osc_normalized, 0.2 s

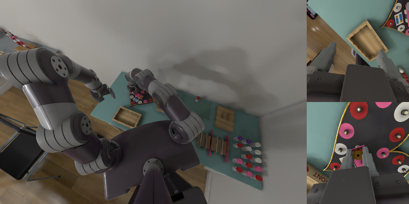R 554 -6 53, -1 0 -100, 48 -88 0, 22. L 426 190 259, 0 0 -100, 0 -100 0, 94. Base. Head -17 63. Camera 4 -18 880, 43 -14 -89, -30 -95 0

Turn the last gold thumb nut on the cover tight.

[0.000, 0.000, 0.000, -0.002, -0.005, -0.001, 0.99, 0.000, 0.000, 0.000, 0.000, 0.000, 0.000, -1.00, 0.000, 0.000, 0.000, 0.000, 0.000]
